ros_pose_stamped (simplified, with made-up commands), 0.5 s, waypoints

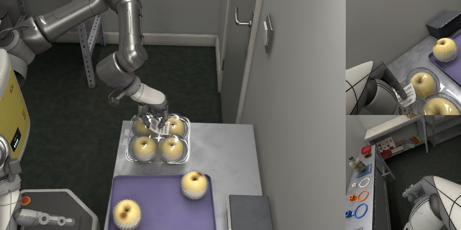R 356 -473 272, 76 -13 -64, -45 -82 -36, 104, tips 9 -10 133, 25 112 135, 7 113 135, -11 113 131. L 545 13 113, 0 -1 -100, -100 3 0, 7, tips 16 -34 134, 17 -68 136, 6 -47 80, -11 -43 71. Base. Camera 580 -837 1023, 2 70 -71, 100 -2 0
right_pose: {position: {x: 0.3555, y: -0.4728, z: 0.2722}, orientation: {x: -0.857, y: 0.294, z: -0.418, w: 0.066}}
right_gripper: {position: 0.1037}
right_thumb: {thumb_x: 0.0088, thumb_y: -0.0100, thumb_z: 0.1331}
right_index: {index_x: 0.0249, index_y: 0.1122, index_z: 0.1349}
right_middle: {middle_x: 0.0065, middle_y: 0.1127, middle_z: 0.1353}
right_ring: {ring_x: -0.0114, ring_y: 0.1131, ring_z: 0.1313}
left_pose: {position: {x: 0.5446, y: 0.0127, z: 0.1135}, orientation: {x: 0.698, y: -0.716, z: 0.004, w: 0.001}}
left_gripper: {position: 0.0074}
left_thumb: {thumb_x: 0.0158, thumb_y: -0.0339, thumb_z: 0.1345}
left_index: {index_x: 0.0168, index_y: -0.0679, index_z: 0.1357}
left_middle: {middle_x: 0.0064, middle_y: -0.0470, middle_z: 0.0803}
left_ring: {ring_x: -0.0107, ring_y: -0.0433, ring_z: 0.0714}
base: {forward: 0.0000, left: 0.0000, turn_left: 0.000}

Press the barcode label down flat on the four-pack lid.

right_pose: {position: {x: 0.3552, y: -0.4732, z: 0.2720}, orientation: {x: -0.857, y: 0.294, z: -0.418, w: 0.064}}
left_pose: {position: {x: 0.5446, y: 0.0127, z: 0.1155}, orientation: {x: 0.697, y: -0.716, z: 0.029, w: -0.019}}
left_gripper: {position: 0.0247}
left_thumb: {thumb_x: 0.0138, thumb_y: -0.0206, thumb_z: 0.1345}
left_index: {index_x: 0.0161, index_y: -0.0807, index_z: 0.1357}
left_middle: {middle_x: 0.0067, middle_y: -0.0461, middle_z: 0.0795}
left_ring: {ring_x: -0.0107, ring_y: -0.0433, ring_z: 0.0715}
base: {forward: 0.0000, left: -0.0003, turn_left: 0.000}
